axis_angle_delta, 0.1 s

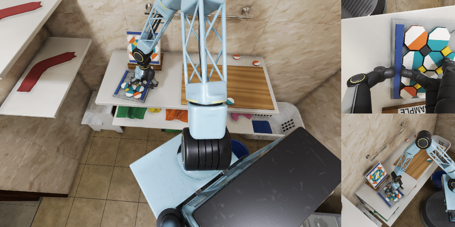R 635 -60 23, 4 5 -100, 73 68 7, 8, tips 0 -18 158, 30 113 166, 0 14 160, -30 113 166. Camera -5 168 854, 40 -26 -88, -55 -84 0

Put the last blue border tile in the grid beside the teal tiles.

position: 0.0 0.0 -0.1; gripper: 0.5; thumb: 0.0 0.1 -0.1; index: 0.0 0.0 0.0; middle: 0.0 -0.1 -0.1; ring: 0.0 0.0 0.0
